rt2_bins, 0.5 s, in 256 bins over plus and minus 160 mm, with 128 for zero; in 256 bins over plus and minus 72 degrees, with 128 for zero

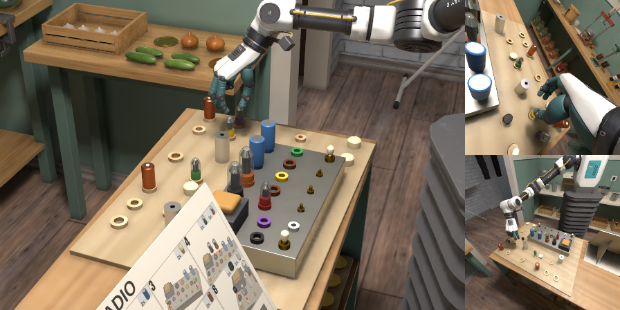R 451 -544 121, 0 1 -100, 93 36 0, 27, tips 15 26 125, 24 68 125, 6 68 125, -10 40 66, -21 39 60. Base. Camera 483 873 882, -2 -85 -53, -100 2 0

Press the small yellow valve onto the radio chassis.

0 133 107 116 128 128 118 183 128 128 128 128 128 128 128 128 128 128 128 128 128 128 128 128 128 128
